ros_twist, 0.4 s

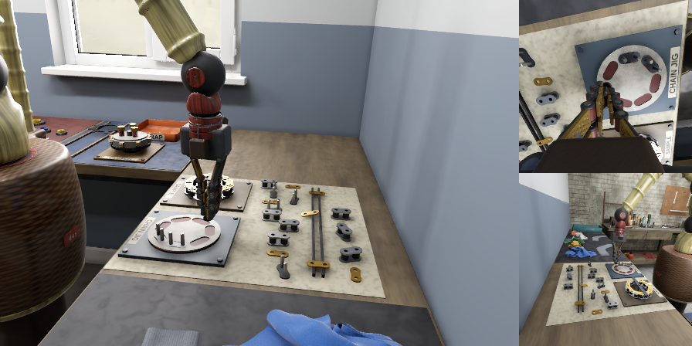R 545 -14 885, 2 3 -100, -99 10 -1, 6. Base. Camera 749 -735 1261, -13 92 -37, 99 15 4

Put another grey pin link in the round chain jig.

twist: {linear: {x: -0.213, y: 0.023, z: -0.054}, angular: {x: 0.06, y: -0.01, z: -0.20}}
gripper: {position: 0.000}
cmd_vel: {linear: {x: 0.000, y: 0.000}, angular: {z: 0.000}}
